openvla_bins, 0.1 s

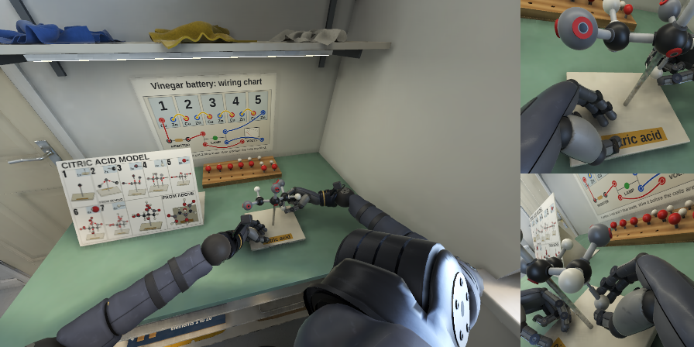R 93 128 664, -80 58 -12, -53 -62 58, 14, tips 14 30 124, 25 60 125, 6 58 126, -10 43 58, -21 41 53. L 14 217 613, 74 46 50, 27 47 -84, 20, tips 15 -29 124, 24 -65 125, 7 -63 124, -10 -40 66, -21 -39 60. Base. Head -42 38. Camera 584, 0 -79 -62

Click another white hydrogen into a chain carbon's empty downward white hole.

128 127 127 128 128 128 1 128 128 128 128 128 128 128 128 128 128 128 128 128 128 128 128 128 128 128 128 128 61 128 128 128 128 128 128 128 127 129 128 128 128 128 128 128 128 128 128 128 128
